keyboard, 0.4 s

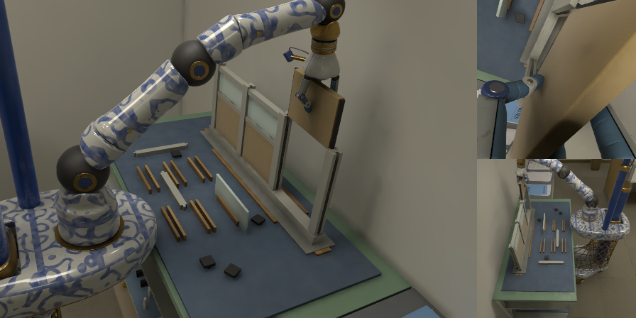R 243 434 1020, 11 99 11, 88 -14 45, 8, tips 0 -25 145, 5 2 145, -5 2 145. Base. Camera 818, 5 51 86, 100 -9 0

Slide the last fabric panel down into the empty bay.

> f9 w3 k2 z24
